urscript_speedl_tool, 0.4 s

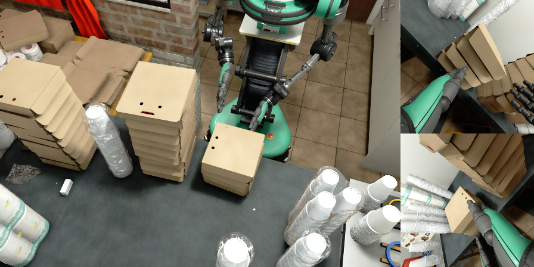R 140 928 801, 70 21 -69, -68 50 -54, 29, tips 56 104 74, 27 143 96, 5 153 102, -18 145 97, -40 123 85. L 147 1094 812, -99 11 -2, -6 -41 91, 29, tips 56 -104 74, 27 -143 97, 4 -153 102, -17 -142 101, -40 -123 85. Base. Camera 1192, -1 83 55, 100 2 0

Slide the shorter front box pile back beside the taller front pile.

speedl(in_tool([0.000, 0.000, 0.000, 0.00, 0.00, 0.00]), a=5) # right
rq_move(177) # right
set_thumb([0.000, 0.000, 0.000]) # right
set_index([0.000, 0.000, 0.000]) # right
set_middle([0.000, 0.000, 0.000]) # right
set_ring([0.000, 0.000, 0.000]) # right
set_little([0.000, 0.000, 0.000]) # right
speedl(in_tool([0.022, -0.042, 0.035, 0.00, 0.00, 0.00]), a=5) # left
rq_move(178) # left
set_thumb([0.000, 0.000, 0.000]) # left
set_index([0.000, 0.000, 0.000]) # left
set_middle([0.000, 0.000, 0.000]) # left
set_ring([0.000, 0.000, 0.000]) # left
set_little([0.000, 0.000, 0.000]) # left
set_base([0.000, 0.000, 0.000])
